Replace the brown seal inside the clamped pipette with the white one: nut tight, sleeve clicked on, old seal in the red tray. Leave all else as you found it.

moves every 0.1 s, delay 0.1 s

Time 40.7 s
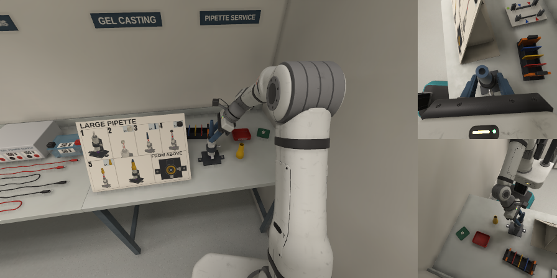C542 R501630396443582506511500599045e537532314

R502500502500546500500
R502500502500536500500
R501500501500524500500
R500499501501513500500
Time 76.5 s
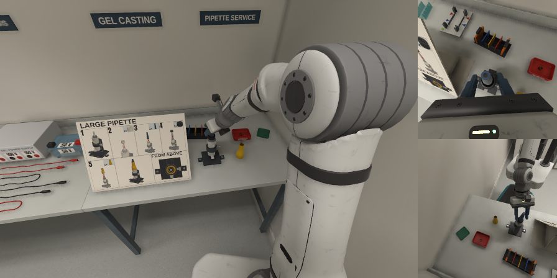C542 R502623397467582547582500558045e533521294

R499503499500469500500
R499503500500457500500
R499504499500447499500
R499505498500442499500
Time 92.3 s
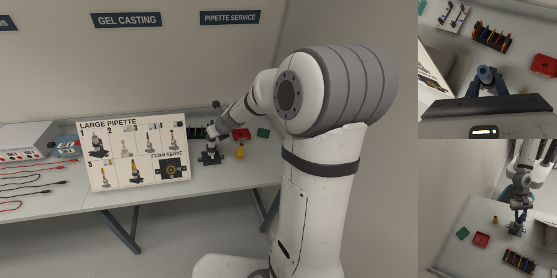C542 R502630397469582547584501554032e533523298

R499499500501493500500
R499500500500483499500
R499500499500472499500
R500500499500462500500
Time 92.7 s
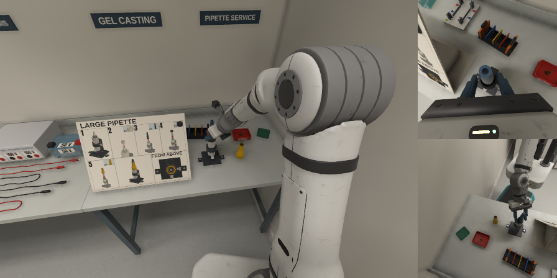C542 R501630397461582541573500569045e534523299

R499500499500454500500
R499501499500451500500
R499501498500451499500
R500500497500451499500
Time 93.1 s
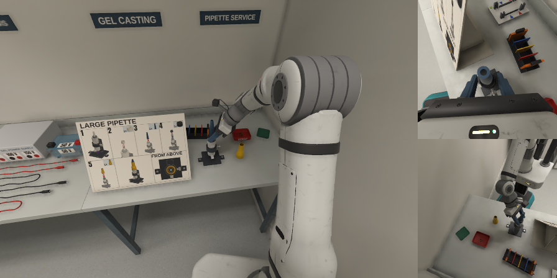C542 R501630396443582508513500599045e537530311

R500500497499451500500
R500500497499451500500
R500500497500451500500
R500500497500451500500
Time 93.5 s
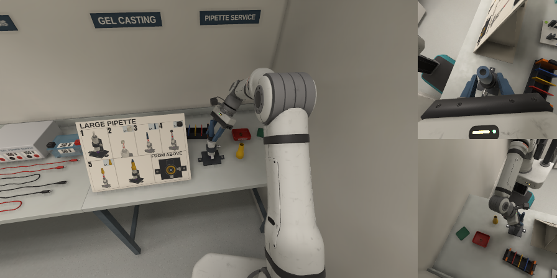C542 R501630395453582468443500582045e535542327

R501500498499451499500
R501500498500451499500
R501500498500452500500
R501499499500458500500
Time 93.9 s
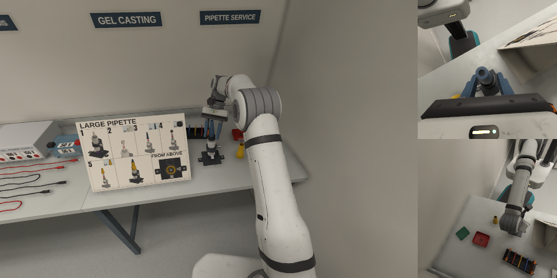C542 R502630395487582445402500522045e526555338

R501500500500466499500
R501500499500477499500
R501499499500487500500
R501499500500494500500
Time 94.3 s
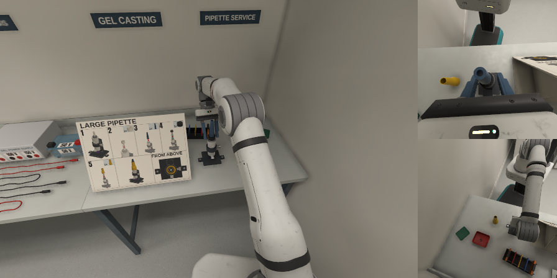C542 R502630395513582444403500478045e518559340

hold
hold
R500500500
hold
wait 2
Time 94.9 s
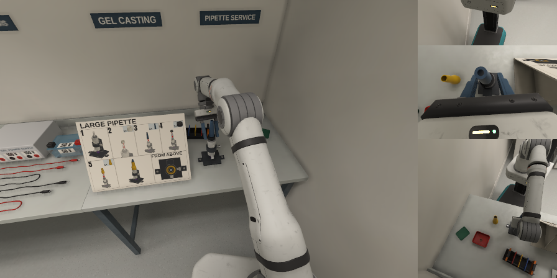C542 R502630395515582445403500475045e517559340

R500501500
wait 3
R500499499500500500460
R500499499500502500460
R500500500500506500460
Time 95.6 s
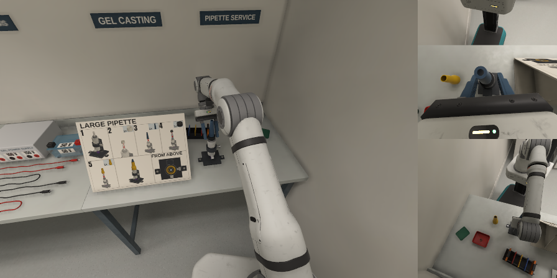C542 R502630395515582445403500475044e517559340

R499500500500511501464
R497500500500521501500
R497500500500533501500
R497500500500545501500
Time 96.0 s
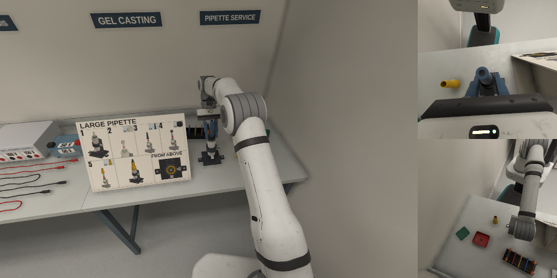C542 R502630395505582443400500493032e520559340

R497500501500553501500
R497500501500556501500
R497500502501557501500
R498500502501557501500
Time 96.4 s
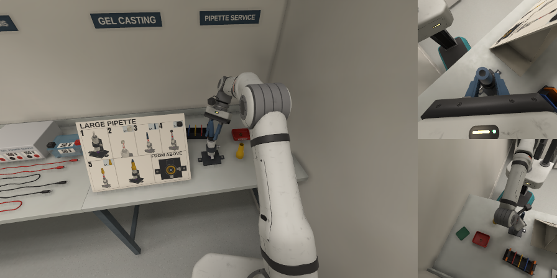C542 R501630395465582455422501562032e531549334

R498500503501557501500
R499500503501556501500
R500500503501556501500
R500500503501556501500
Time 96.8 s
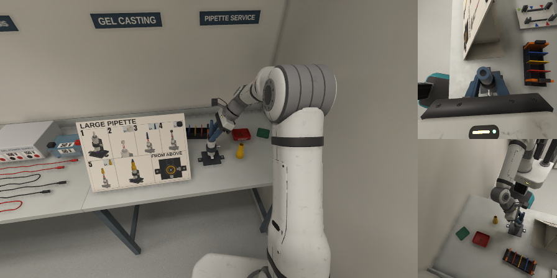C542 R501630396443582497497501600032e537534318

R501500502501555500500
R501500502501546500500
R501500501501535500500
R501500500500523500500
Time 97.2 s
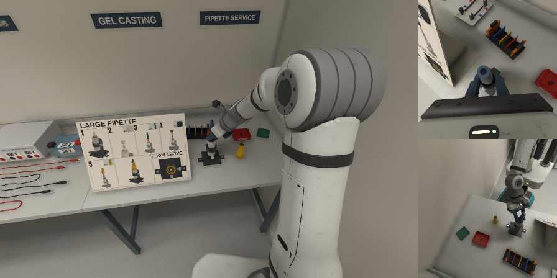C542 R501631397459582539569500572032e534524302

R501500500500512500500
R500500500500505500500
hold
hold
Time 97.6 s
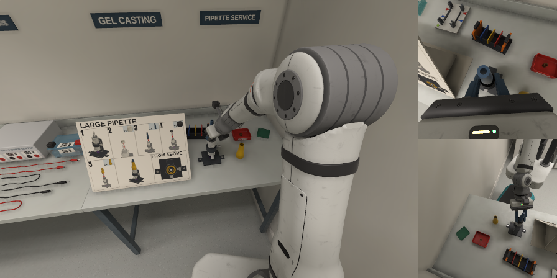C542 R502631397469582548584500554032e533523298

R500499499500499500513
hold
R500499499500497500500
R500499499500493500500
R500499500500483500500
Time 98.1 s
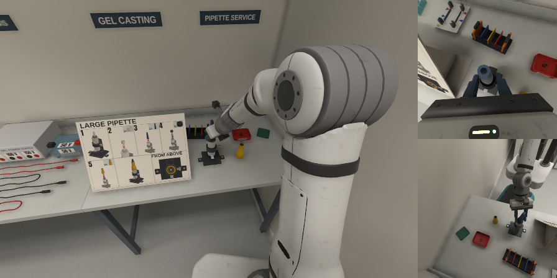C542 R502630397468582547583500555043e533523298

R499500500500471500500
R499500500501461500500
R498500499500454499500
R499500498500451499500
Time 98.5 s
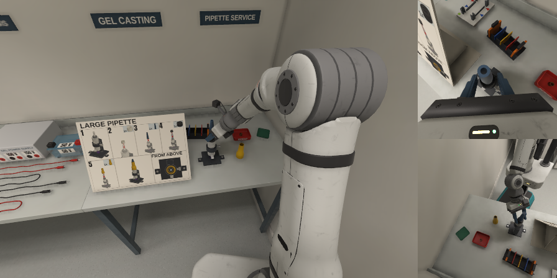C542 R501630397452582532556500583045e535525304

R500501498500451500500
R500501498500451500500
R499500497499451500500
R499500497499451500500
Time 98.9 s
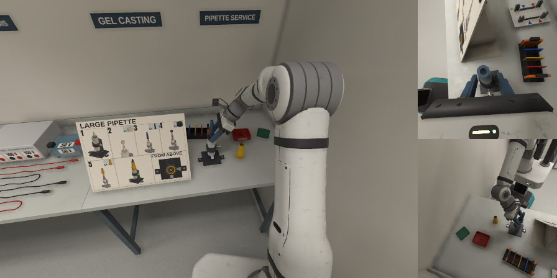C542 R501630396444582492485499599045e537535320

R501500497500451500500
R501500497500451499500
R500500497500451499500
R501500498500451500500
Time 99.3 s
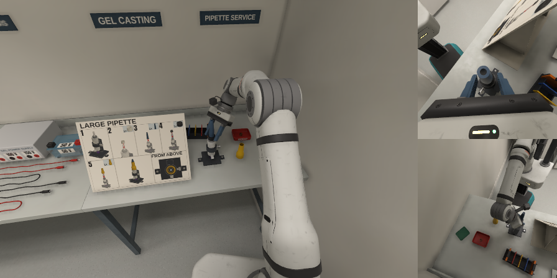C542 R501630395464582456422500563045e531549334

R502500499499452500500
R501499499499458499500
R500500499500466499500
R501500499500477500500
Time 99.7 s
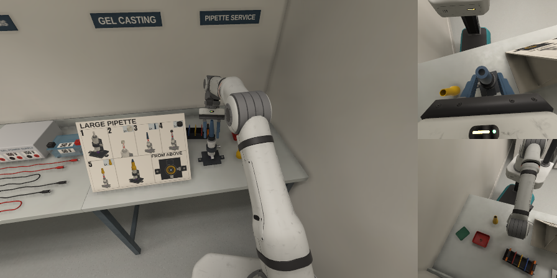C542 R502630395501582443400500498045e521559340

R501499500500487500500
R501500500500494500500
hold
hold
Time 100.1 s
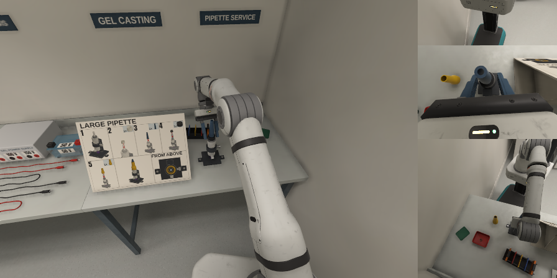C542 R502630395515582445403500474045e517559340

hold
R499499500500501500460
R499499500500502500460
R500500500500506500460
R500500500500511500463
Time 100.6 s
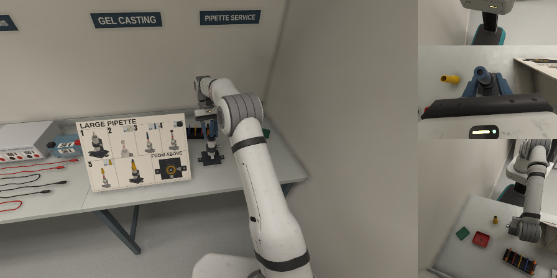C542 R502630395514582445403500475037e518560340

R497500499500522501500
R497501499500533501500
R497501500500545501500
R496501500500553501500
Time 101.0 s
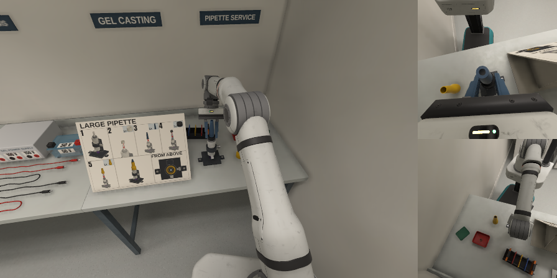C542 R502630395496582443400500507032e522558340

R496501501501556501500
R497501502501556501500
R497501502500557501500
R497501503500557501500
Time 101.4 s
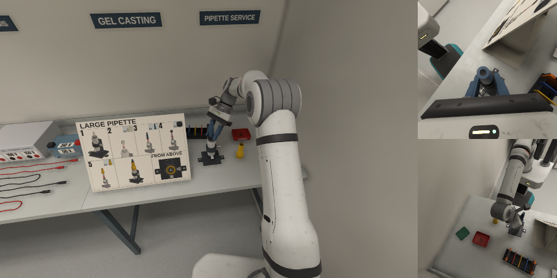C542 R501630396456582464437500578032e533545331

R498500503500556501500
R498500503500556500500
R499500503500556500500
R500500503500554500500
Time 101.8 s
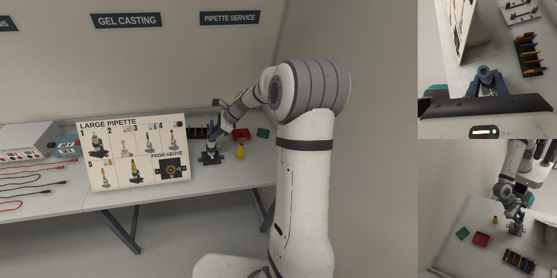C542 R501630397444582510518500598032e537530313

R500500503500546500500
R500500502500535501500
R500500501500523501500
R500500501500513500500
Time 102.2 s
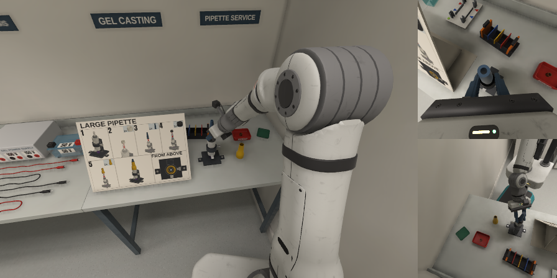C542 R502630397464582544577500564032e534523299

R499500501500505500500
hold
hold
R499499501500499500513
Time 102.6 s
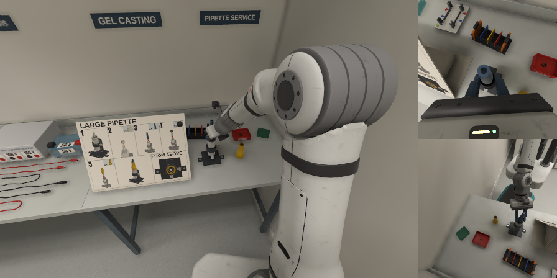C542 R502630397469582548584500554032e532523298

hold
R499499501500497500500
R499500500500493500500
R500500500500483500500
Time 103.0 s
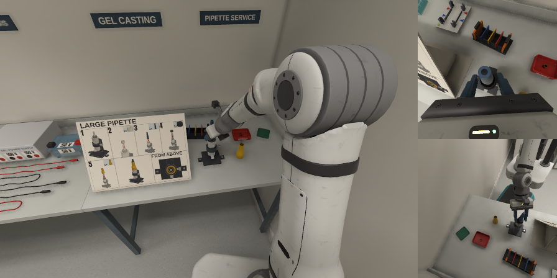C542 R502630397468582547583500556045e533523298

R499499499500471500500
R499500499500461500500
R499500499500454500500
R499500499500451500500
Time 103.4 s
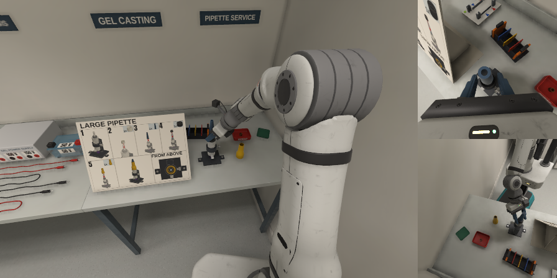C542 R501630397450582527548500588045e535526304

R499501498500451500500
R500501497500451499500
R500500497500451499500
R500500497499451500500
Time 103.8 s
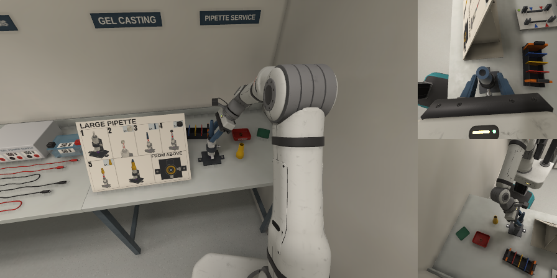C542 R501630396445582487476500597045e537535320

R500500497499451500500
R501500497500451500500
R501500497500451500500
R501500498500451499500
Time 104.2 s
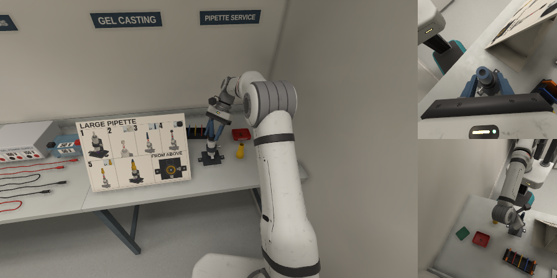C542 R501630395468582453417499555045e532549334

R501500499500452499500
R501499499499458500500
R501499499499466500500
R501500499500477500500
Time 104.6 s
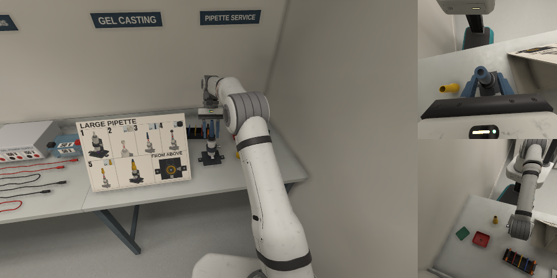C542 R502630395504582443400500492045e521559340

R500500499500487500500
R501500500500495500500
hold
hold
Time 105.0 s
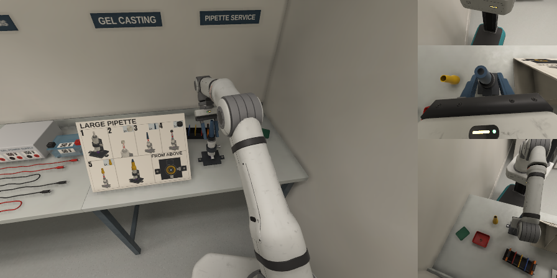C542 R502630395514582444403500475045e518560340

hold
R500500499500500500460
R500500499500501500460
R499499499500505500460
R499499500500511500464
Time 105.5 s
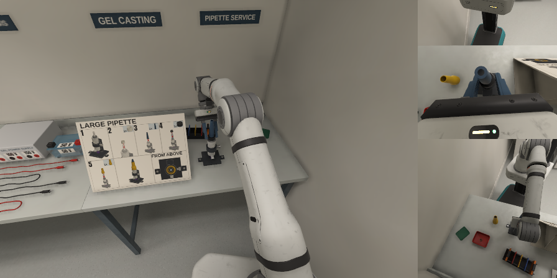C542 R502630395513582444403500476033e518560340

R497500499500522500500
R497500499500534500500
R496500500500545500500
R496500500500553501500
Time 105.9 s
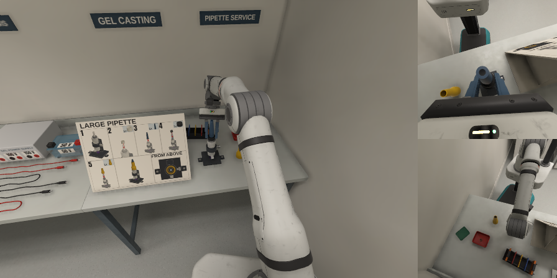C542 R502630395491582443401500515032e522558340

R496500501501556501500
R497500502500557501500
R497500502500557501500
R498500502500556501500
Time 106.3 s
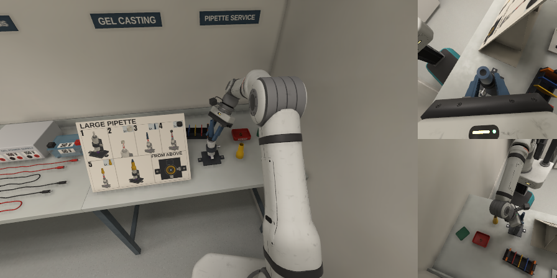C542 R501630396452582469446500584032e533545331

R498499503500556500500
R499499503500556500500
R499499503500556500500
R500499502500554500500
